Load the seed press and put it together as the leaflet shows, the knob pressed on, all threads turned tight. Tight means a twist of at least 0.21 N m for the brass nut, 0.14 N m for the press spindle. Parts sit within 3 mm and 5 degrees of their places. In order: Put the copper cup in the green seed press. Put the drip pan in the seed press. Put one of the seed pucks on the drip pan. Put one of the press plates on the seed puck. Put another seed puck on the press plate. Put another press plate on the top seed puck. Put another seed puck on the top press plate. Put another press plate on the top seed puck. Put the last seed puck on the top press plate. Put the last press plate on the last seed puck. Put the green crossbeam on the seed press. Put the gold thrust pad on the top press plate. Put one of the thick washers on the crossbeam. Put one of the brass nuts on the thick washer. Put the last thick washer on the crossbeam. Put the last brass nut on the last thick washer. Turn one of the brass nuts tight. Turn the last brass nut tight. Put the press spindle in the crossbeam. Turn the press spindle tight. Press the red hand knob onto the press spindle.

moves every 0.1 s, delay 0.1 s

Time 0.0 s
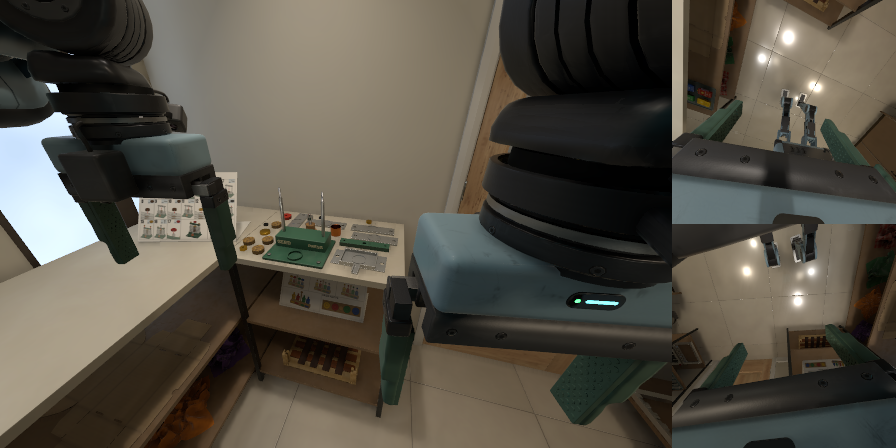C527 R522550270500600500400500509110e598510267 L452543300500600500600500491110e385512272 E505527

hold
B502501500
B507504499
B513507497
B520511496
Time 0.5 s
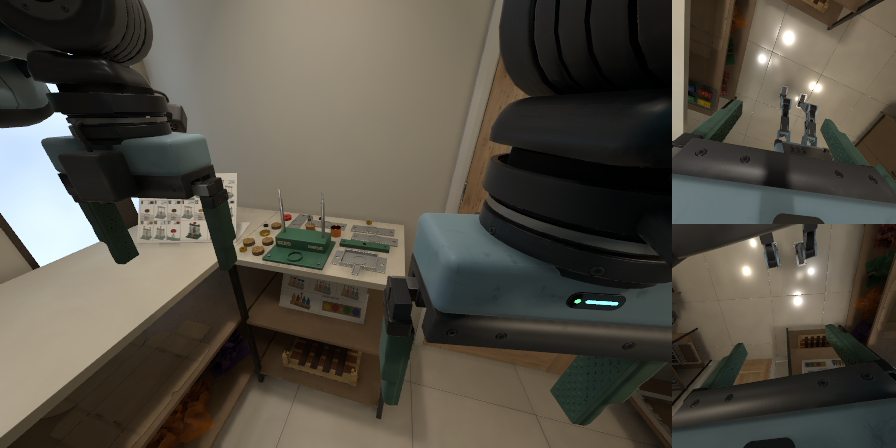C527 R522550270499600501400499509110e598510267 L452543300500600500600500491110e385512272 E505527

B527515495
B533518494
B538521493
B543524493
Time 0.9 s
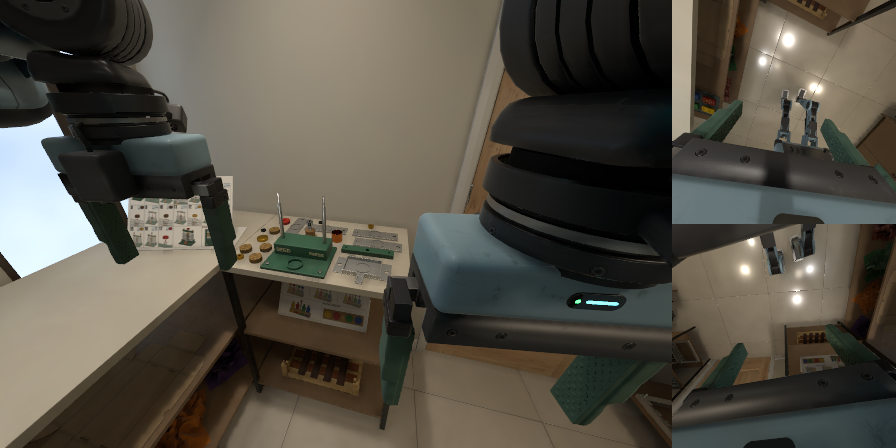C527 R522550270500600501400499509110e599510265 L452543300500600500600500491110e386512270 E505527

B547526492
B551528491
B555530490
B558531489
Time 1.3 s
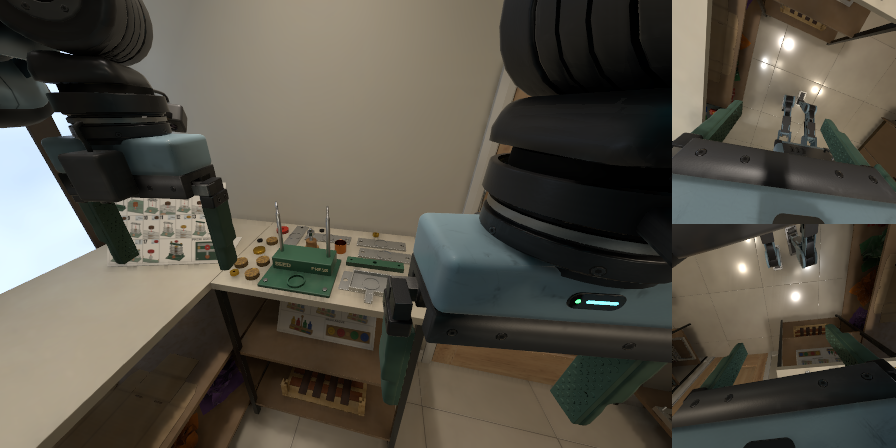C527 R522550270500600501400499509110e599510265 L452543300500600500600500491110e386512269 E505527

B560532489
B562533489
B562534489
B562534489
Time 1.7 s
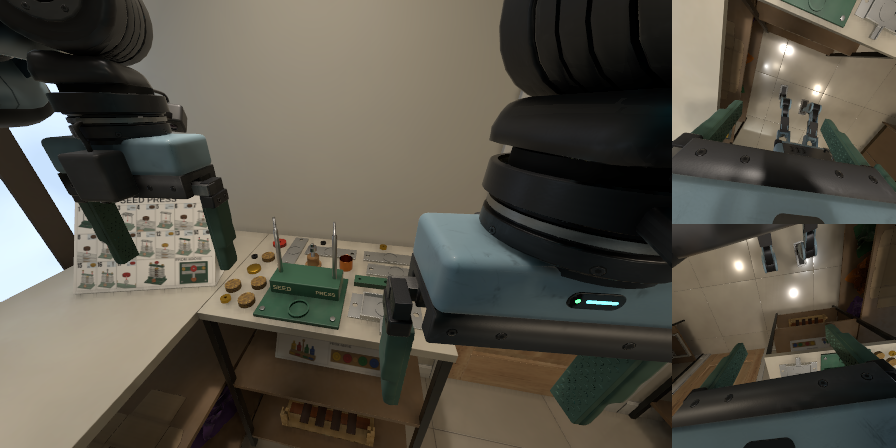C527 R522550270500600501400500509110e599510264 L452543300500600500600500491110e386512268 E505527

B562533489
B560532489
B557531489
B555530490
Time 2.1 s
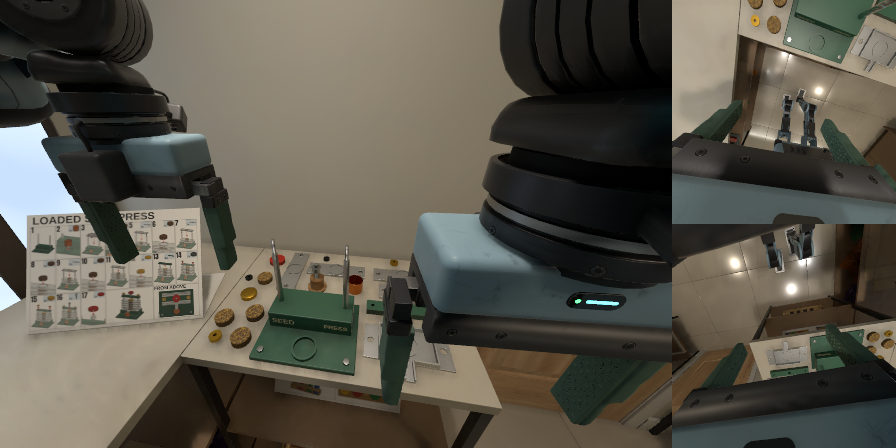C527 R522550270500600500400500509110e599510264 L452543300500600499600500491110e386511268 E505527

B551528491
B547526492
B542523492
B537520493
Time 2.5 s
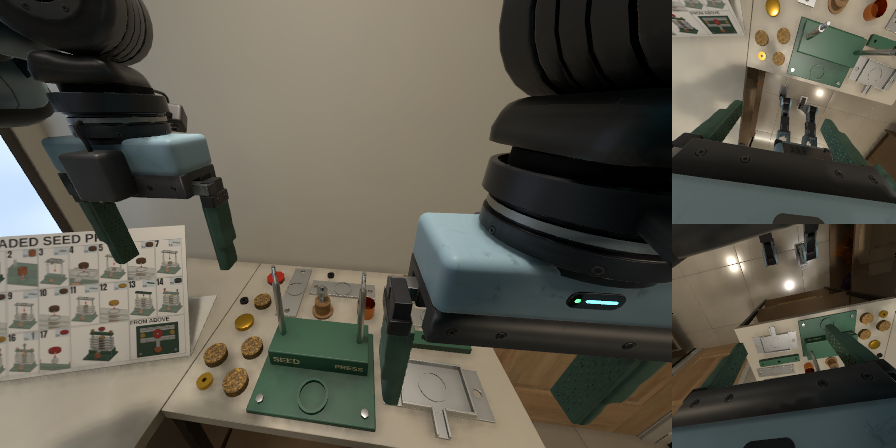C527 R522550270500600500400500509110e599510264 L452543300500600499600500491110e386511269 E505527

B531517494
B525514496
B519511497
B513507498
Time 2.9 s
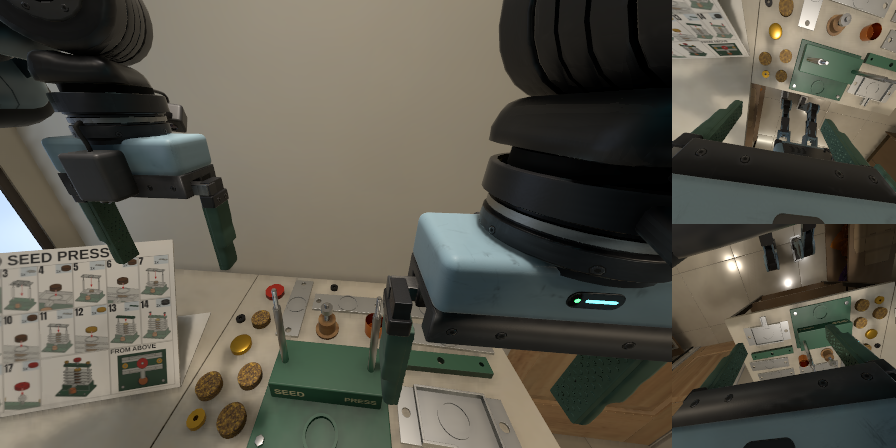C527 R522550270500600500400500509110e599510266 L452543300500600499600500491110e386511271 E505527

hold
hold
hold
hold
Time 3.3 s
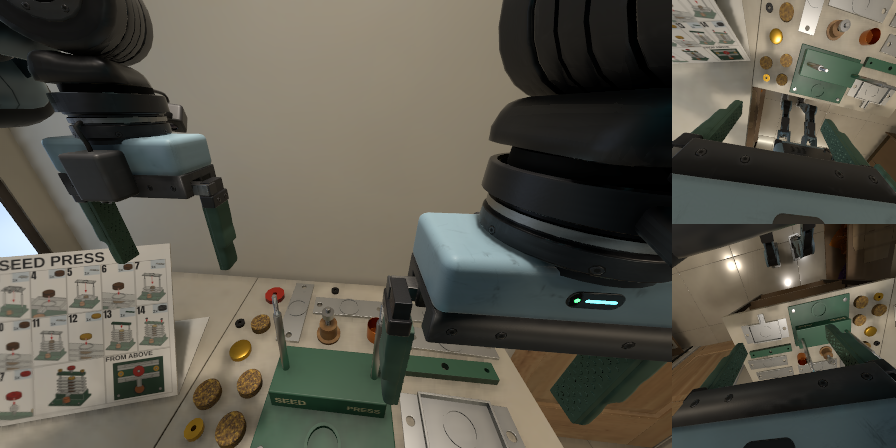C527 R522550270500600500400500509110e598510267 L452543300500600499600500491110e385512273 E505527

hold
hold
hold
hold
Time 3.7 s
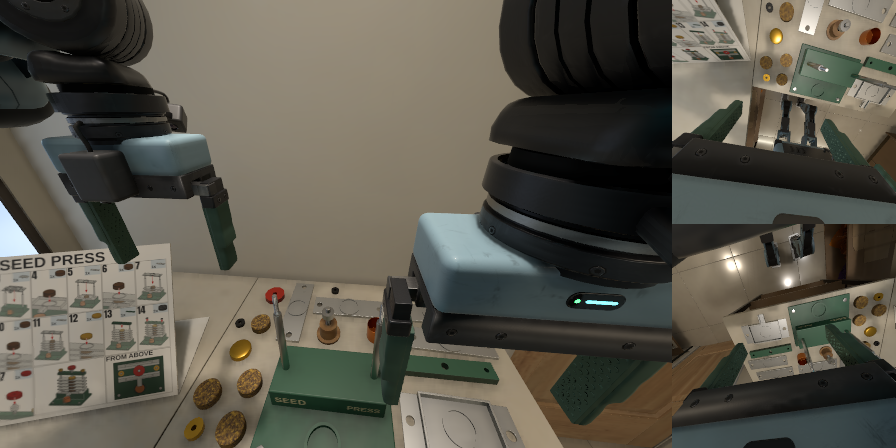C527 R522550270500600500400500509110e598510267 L452543300500600500600500491110e385512272 E505527

R500502500e498510508 L500502500e500507506
R500509501499500500500e491540530 L500509501499500500500e502531522
R499517502e482568546 L500517502e505553534
R500520503e476573543 L500520503e506551529
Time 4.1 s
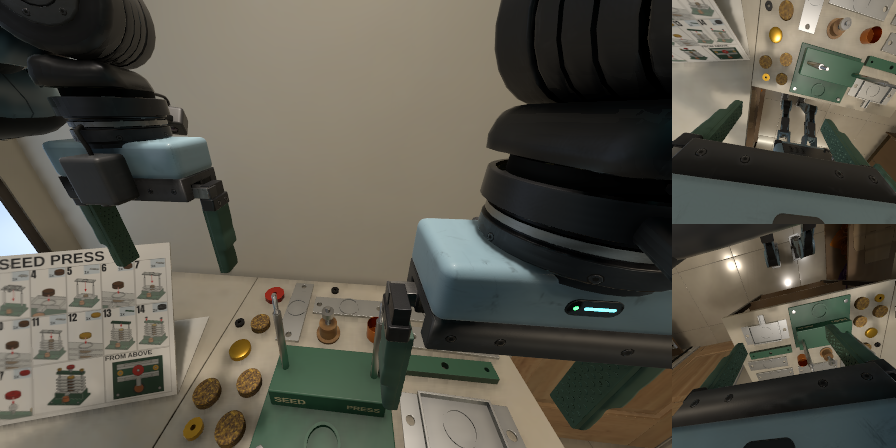C527 R522551270500600500400500509110e597515272 L452543300500600499600500491110e385515276 E505527

R500516502499500500500e482550526 L500514500e504530513
R500509499e493522510 L500505496501500500500e501511503
L500499496e499501499
hold
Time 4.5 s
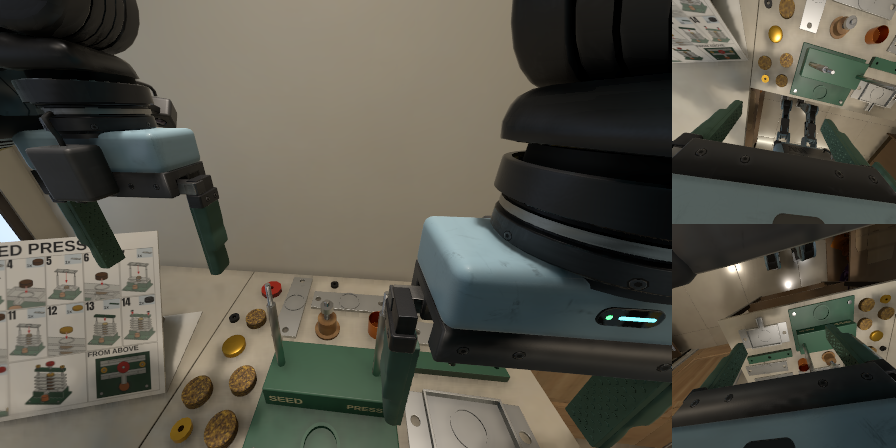C527 R522549267499600499400499509110e589530281 L452541297500600500600500492110e387523280 E505527

R500502501
L500501501
hold
E500503
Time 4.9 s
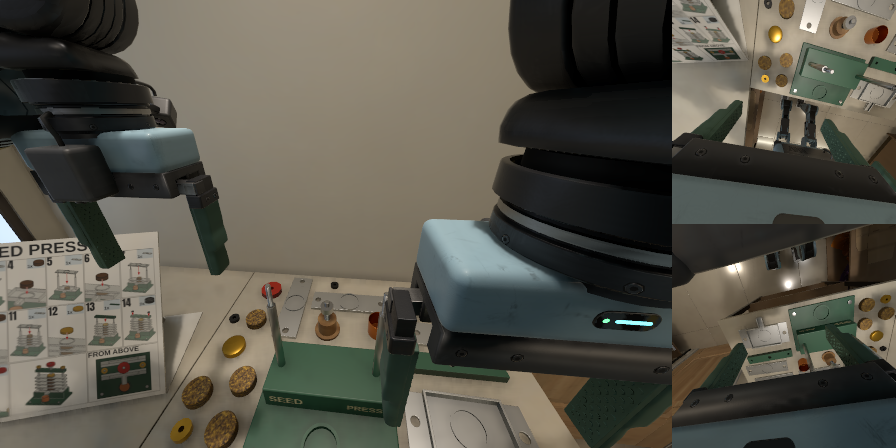C527 R522549267499600499400500509110e589530281 L452541297500600499600500492110e387523280 E505527

E500506
E500508
hold
hold
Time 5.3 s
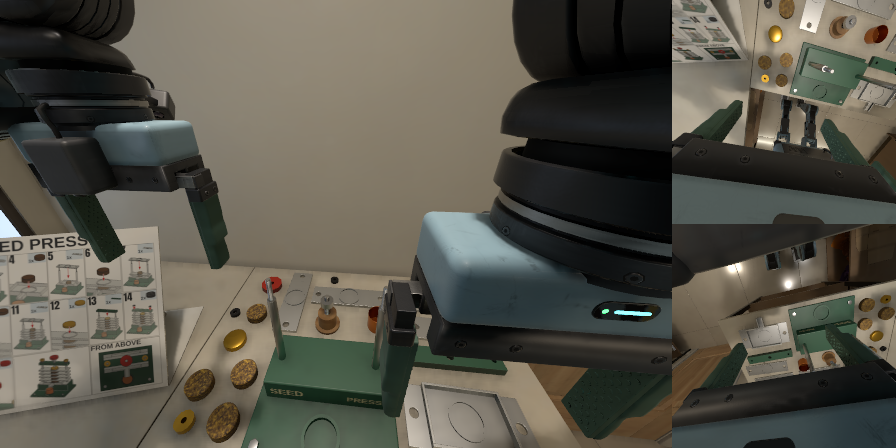C529 R522549267499600499400500509110e589529281 L452541297500600499600500492110e387522280 E505528

hold
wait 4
R505507504500501500494e510501496 L509505506500500500460e505496502
R511515507500502500500e520500491 L520511512500500500460e511492504
R513517508500508500500e523497487 L531516518500500500460e520490509
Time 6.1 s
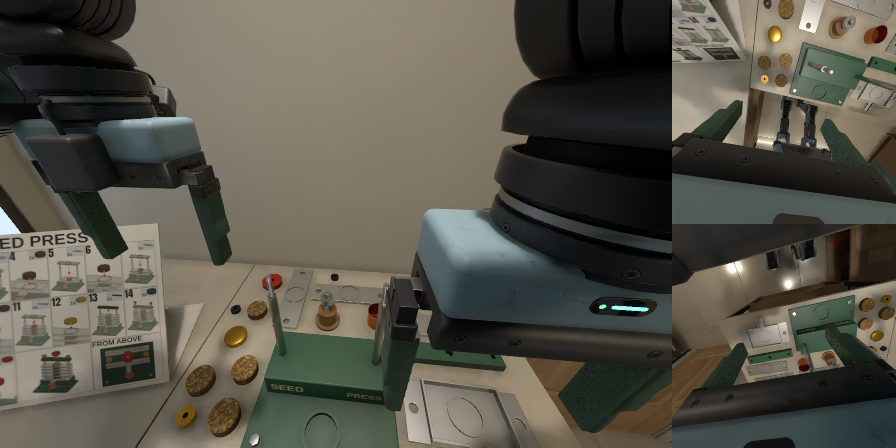C529 R522550268500600499400500509104e591529281 L453541298500600499600500491106e388521281 E505529

R512515507500515500500e522493486 L538520523e527491512
R511515507500518500500e522492484 L540522525e533497517
R512517508501518500500e521495484 L541523525e535503520
R514519510501518500500e520502488 L541523525e537506519
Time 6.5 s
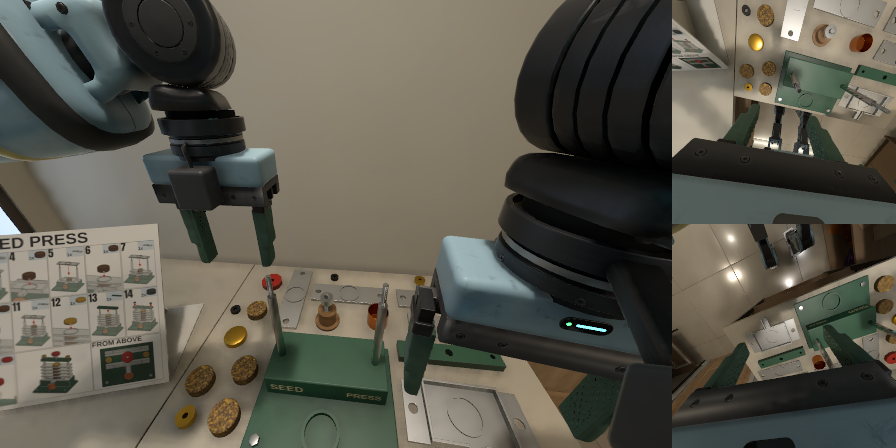C529 R527557271499600499404500528104e601527275 L468549307500600499600500491066e399518286 E505529

R515522511500518500500e518509490 L541523525501501500500e538507518
R516523511500518500500 L541524525e540509516
R516523510500517500500 L541523525e541510514
R517524510500517500500 L541524525e543512512
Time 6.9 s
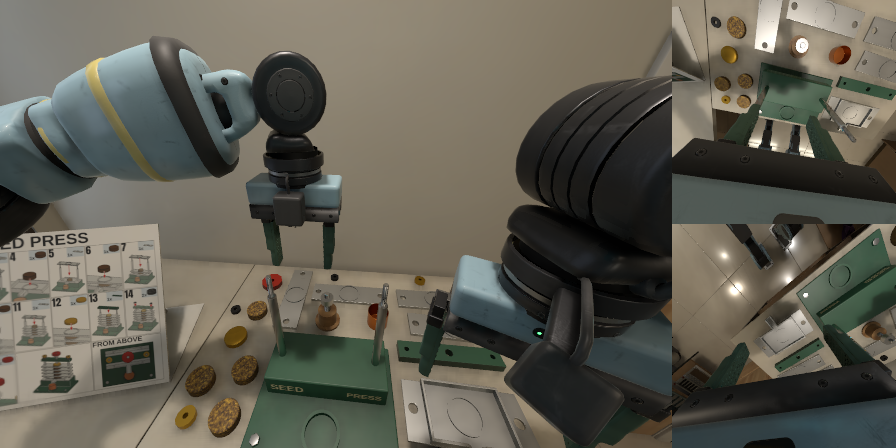C529 R534566276499600499415500553104e609530270 L486560318499600499600501491066e416521294 E505529

R517524511500518500500 L542523525e545512509
R517524512501518500500 L541524525e546514507
R516523511501517499500 L540524524e546515504
R516524511500518499500 L538529523e544518501
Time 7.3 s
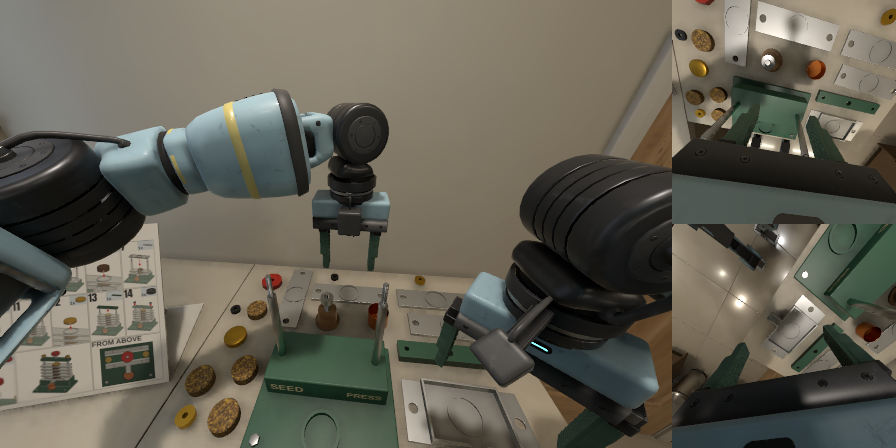C529 R541577281499600500433499574104e616536266 L504570329499600499600501491066e435526298 E505529

R517524511500518500500 L535534521
R517523511501517500500 L528540517
R515523510501518500500 L520544512
R513522509500518500500 L510540507
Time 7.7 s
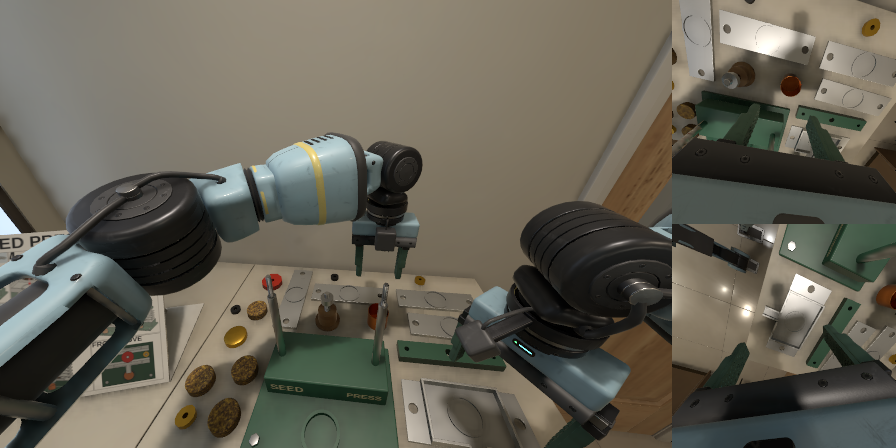C529 R549587286499600500455500589104e622542262 L518584338499600499600501491066e454536298 E505529

R513521508500518500500 L503531503
R511521508500517499500 L500517501
R510521507500517499500
R510526507500517500500 L500500500
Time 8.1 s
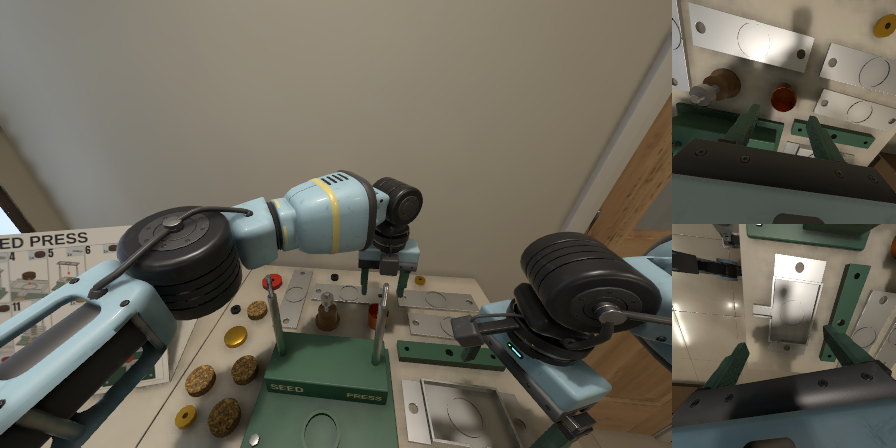C529 R554597289500600500481500598104e625548258 L521598340499600500600501491066e457544299 E505529

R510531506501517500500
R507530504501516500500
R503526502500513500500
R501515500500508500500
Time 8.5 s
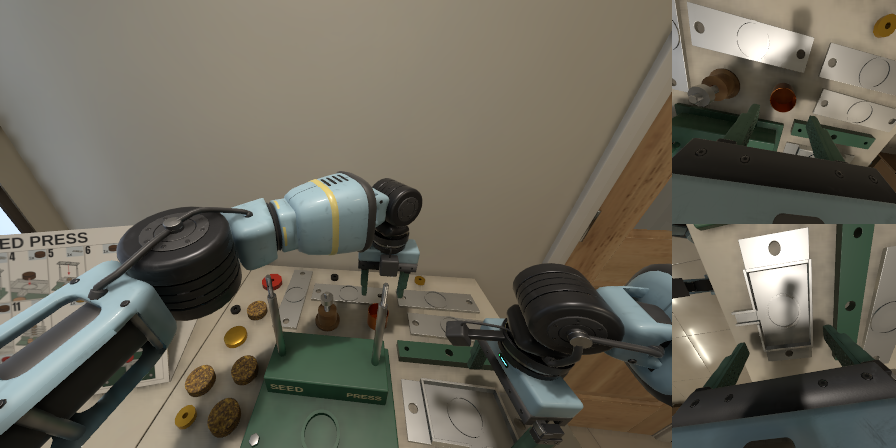C529 R558609292499600500506500600104e627554256 L521598340499600500600501491066e457544299 E505529

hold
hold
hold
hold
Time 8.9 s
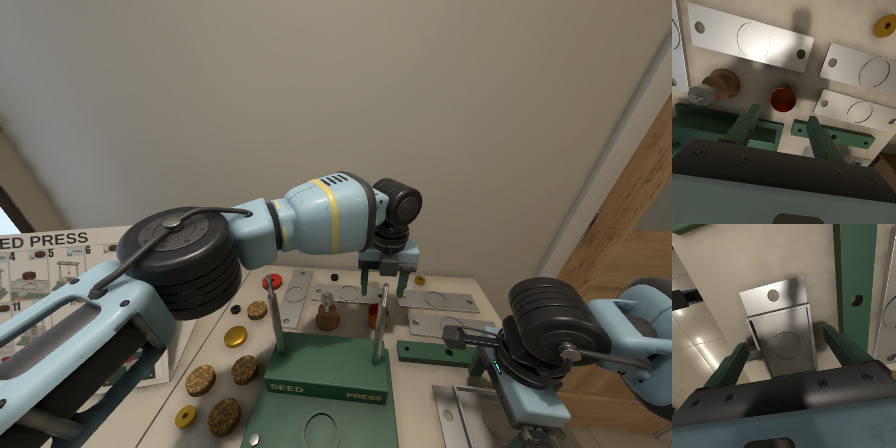C529 R558613292499600500513500599104e627556256 L521598340499600500600501491066e457544299 E505529

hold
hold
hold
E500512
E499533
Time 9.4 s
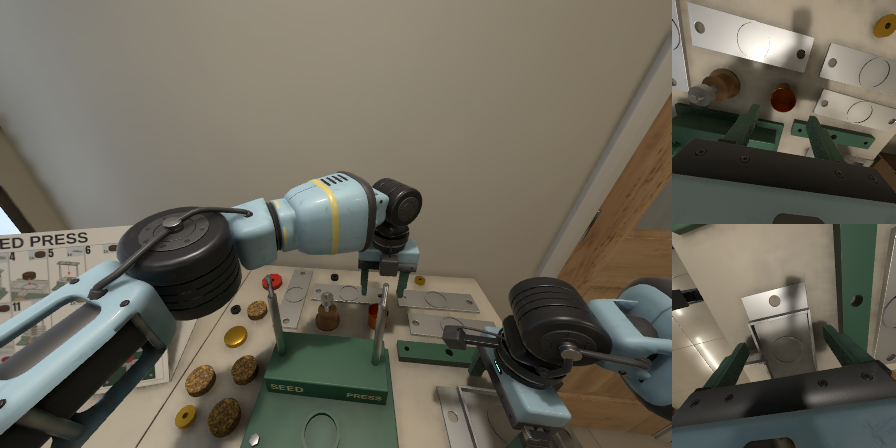C529 R558613292499600500513500599104e627556256 L521598340499600500600501491066e457544299 E505529

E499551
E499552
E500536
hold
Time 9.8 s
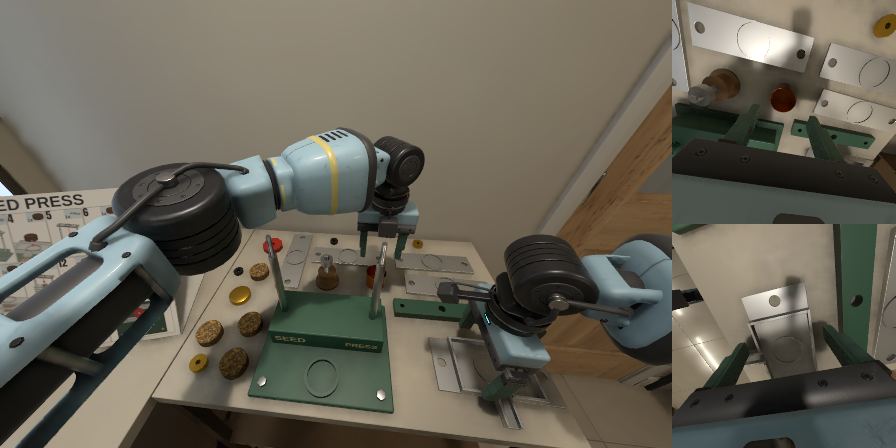C539 R558609293499600500513500599104e627552257 L521594340499600500600501491066e457540299 E505538

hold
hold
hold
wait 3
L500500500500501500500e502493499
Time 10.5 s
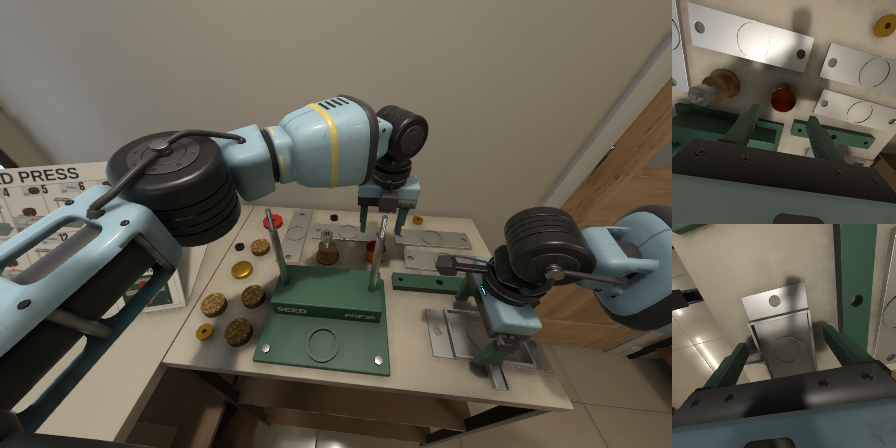C542 R558608293499600500513500599104e627550257 L521592341499600500600501491066e457538299 E505542

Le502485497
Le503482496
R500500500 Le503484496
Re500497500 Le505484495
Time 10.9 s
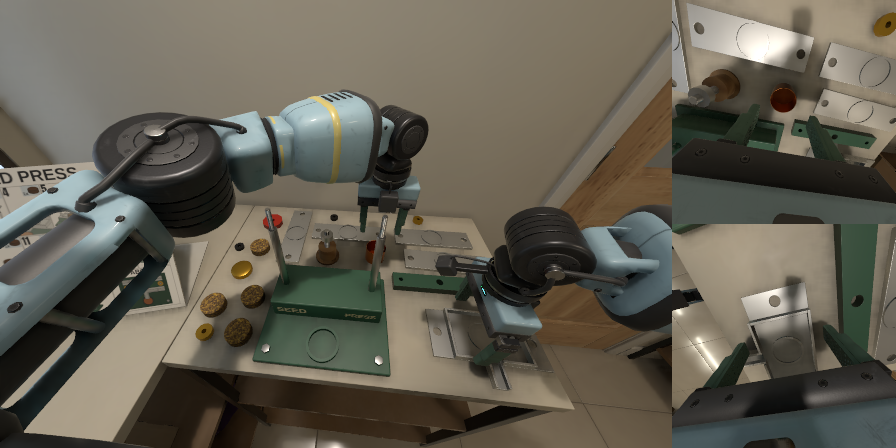C542 R558608293499600500513500599104e627550257 L521592341499600500599501490066e458533298 E505542

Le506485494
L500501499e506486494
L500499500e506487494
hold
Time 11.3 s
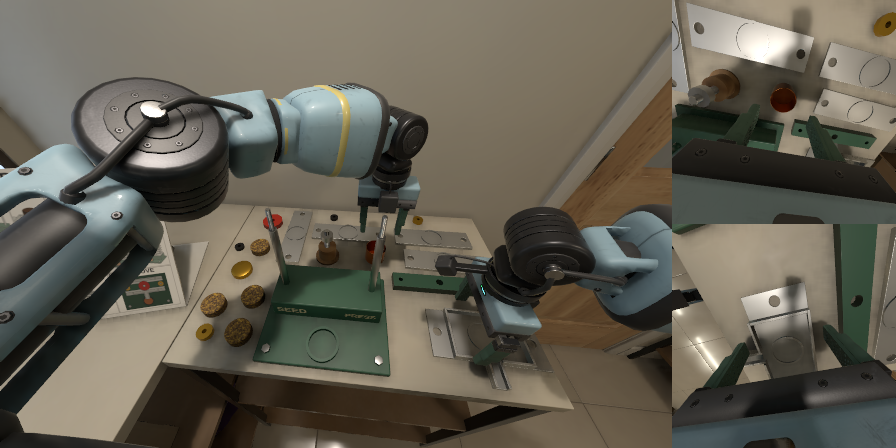C542 R558608293500600500513500599104e627550257 L521592341500600500599500490066e460527296 E505542

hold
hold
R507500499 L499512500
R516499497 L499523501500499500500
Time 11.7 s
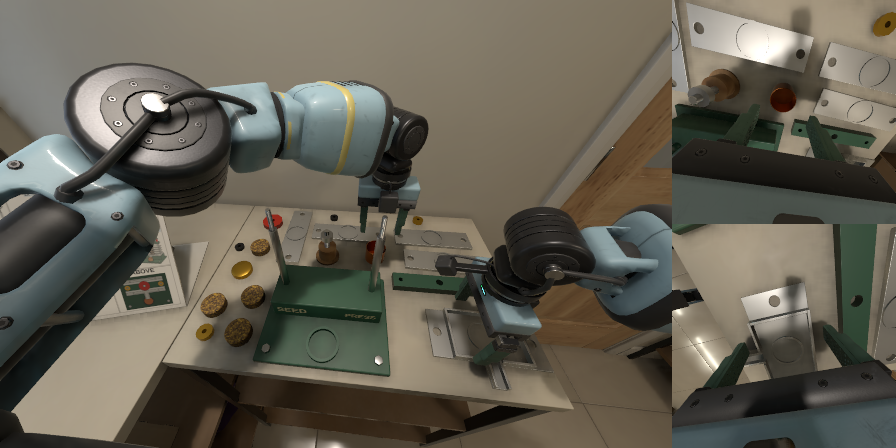C542 R558608293499600500513500599104e627550257 L521592341500600500599500490066e461525295 E505542

R525498496 L500530501
R530498495500500499500 L500530501e499520506
R527500495 L500525500
R519502497 L500518500
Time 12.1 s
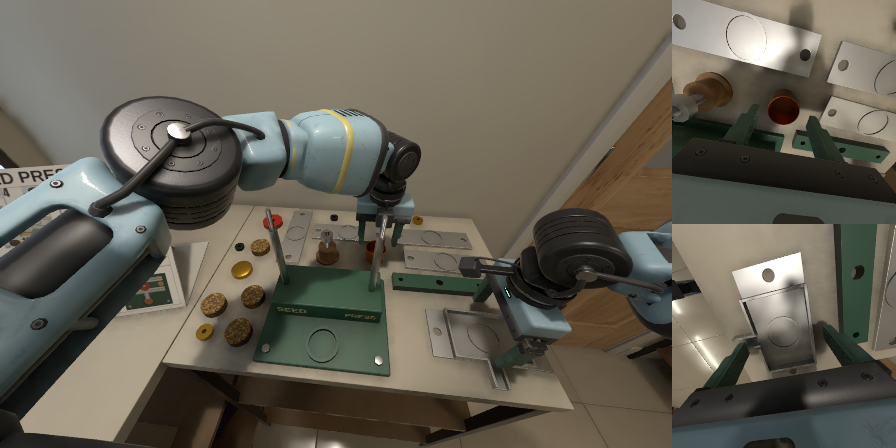C542 R568607291500600501513499599104e632549248 L521604341500600500600500491066e461532297 E505542

R510509499 L500515500
R504518499 L500515500
R501521500 L500509500
R500518500
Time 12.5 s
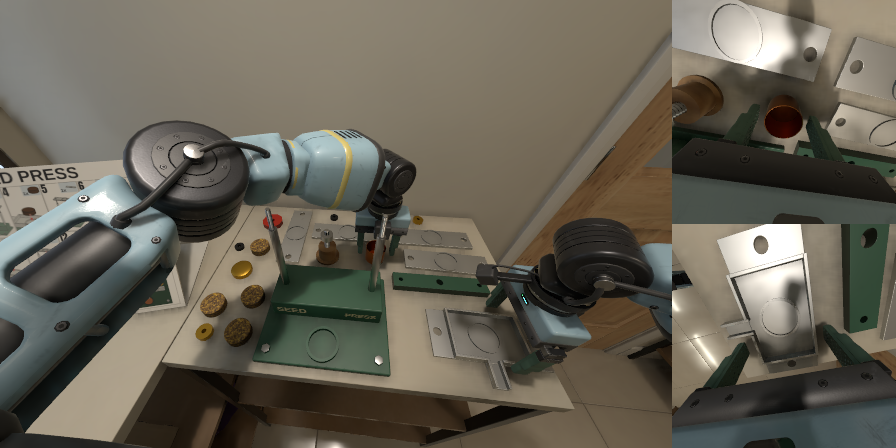C542 R574611290500600500513499599104e635551244 L521611341500600500600500491066e461537298 E505542

R499510500
R499503500
hold
L500500501500500500479
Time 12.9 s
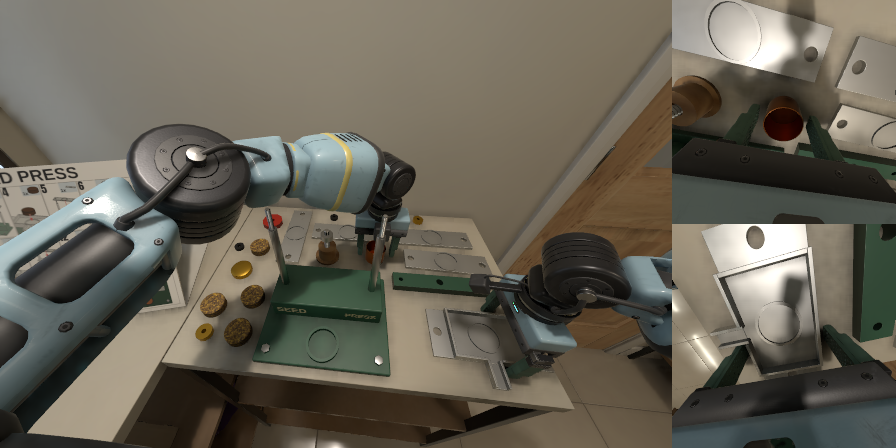C542 R573616290500600500513499599104e635553244 L521612341500600500600500491066e461537298 E505542

hold
hold
hold
R500500500500500500466
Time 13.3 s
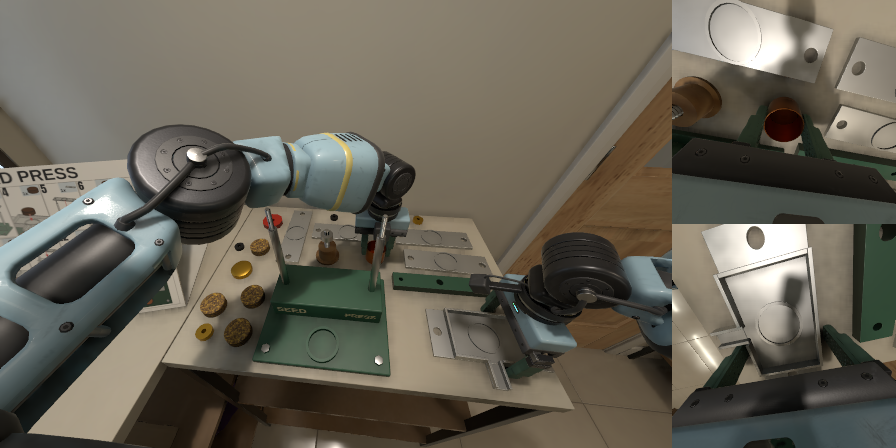C542 R573616290500600501513499599104e635553244 L521612341500600500600500491046e461537298 E505542

hold
hold
hold
L500499500
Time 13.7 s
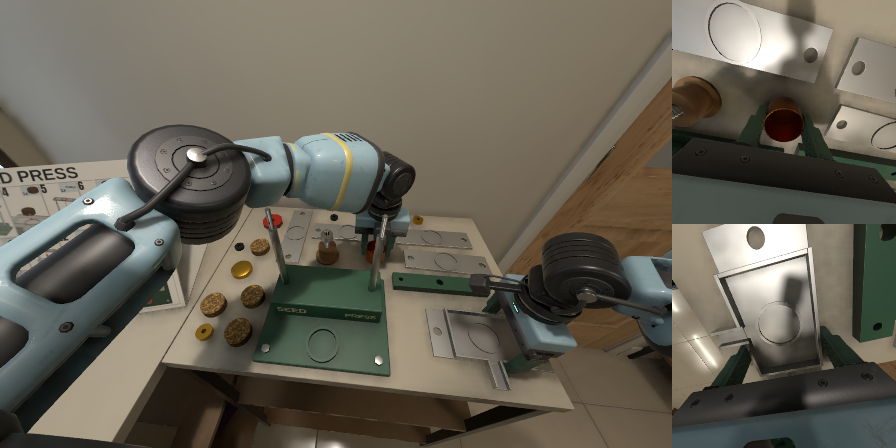C542 R573616290500600500513499599090e635553244 L521612341500600500600500491046e461537298 E505542

L500490500
R500498500 L500480500
R500489500 L499475500
R500479500 L500478499
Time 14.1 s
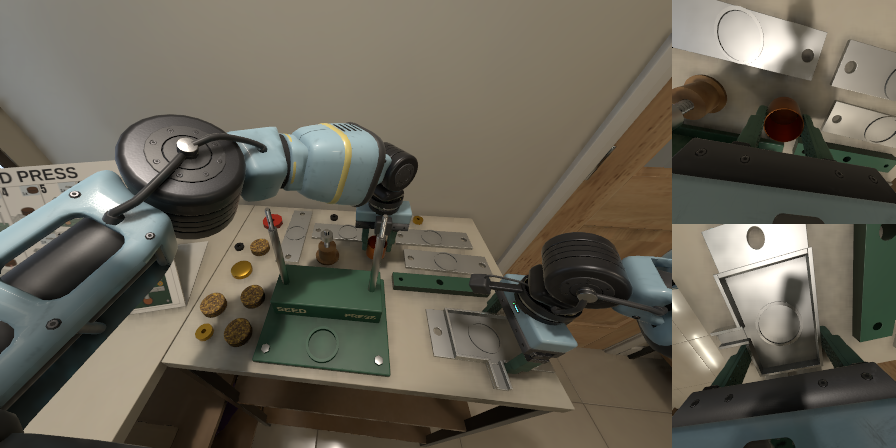C542 R573615290501600500513500599090e634553244 L521606341500600500600500491046e461535298 E505542

R500475500 L500486499
R500476500
R500485500
hold
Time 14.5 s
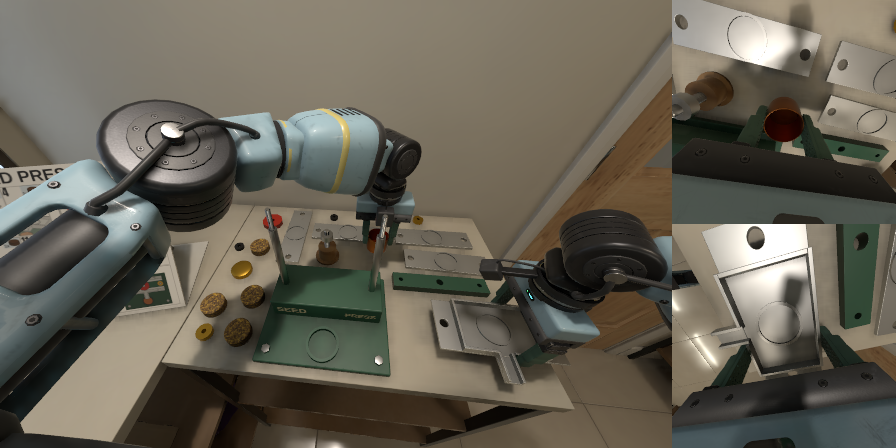C542 R573605290501600501513499599090e635550243 L521601341500600500600500491046e460532297 E505542

hold
L495490499e494490499
L489478498e488479498
L482466497
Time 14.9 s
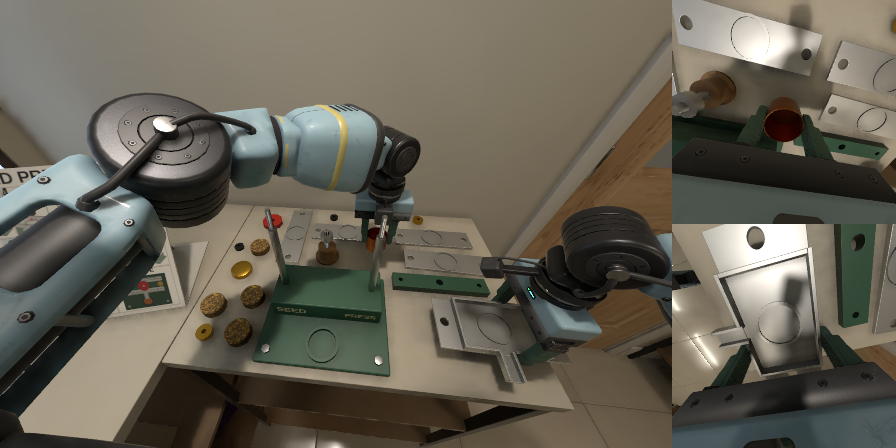C542 R573605290501600501513499599090e635550244 L519599341500600500600500491046e459531297 E505542

L478461494
L477457488
L477459480
L479464472e470466488
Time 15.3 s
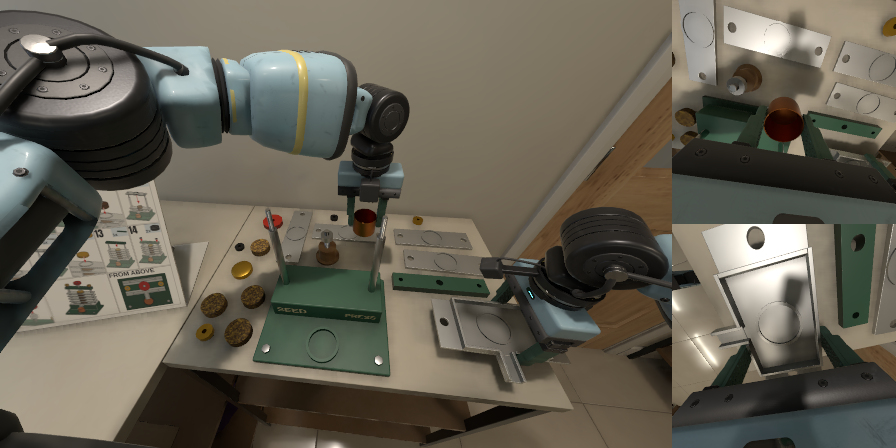C542 R573606290501600500513499599090e635550244 L510582336500600500600500491046e448518296 E505542

L480468466
L482473461
L484476458
L485478457e470492494
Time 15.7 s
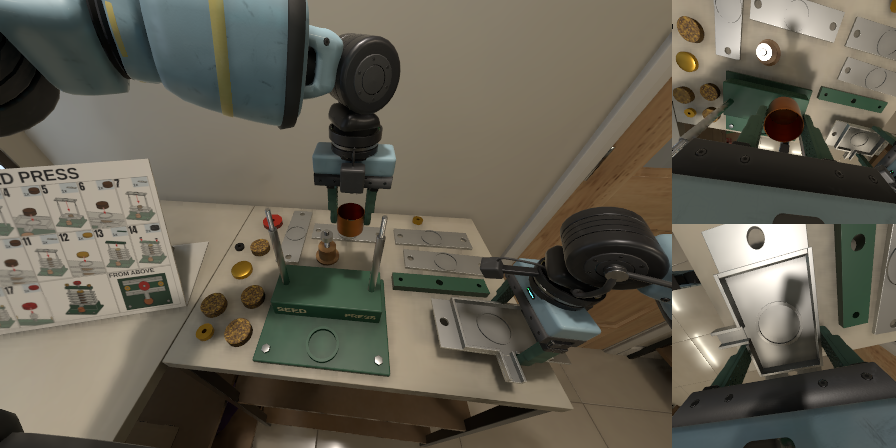C542 R573606290501600500513499599090e635550244 L502569321500600500600500491046e435505291 E505542

L485479456e469504500
L484481456e472506500
L484484456e477506500
L487493461e482504499
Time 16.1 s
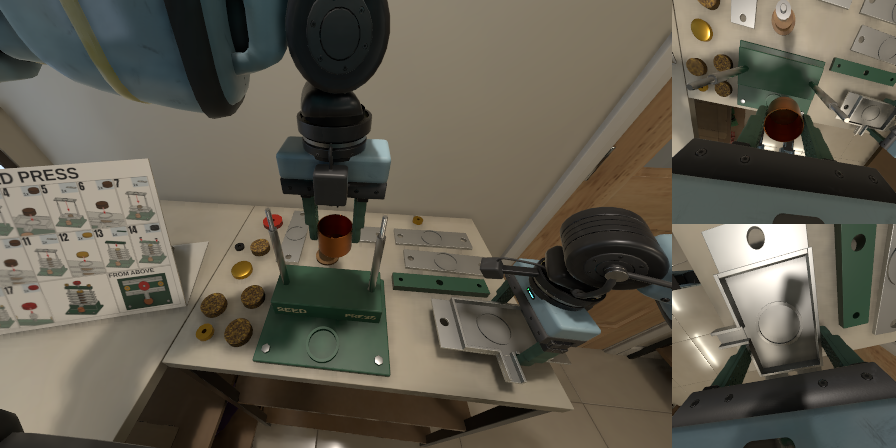C542 R573606290501600500513499599090e635550243 L495560302500600501600500491046e422503288 E505542

L489506468
L492520476
L495531484
L497542491
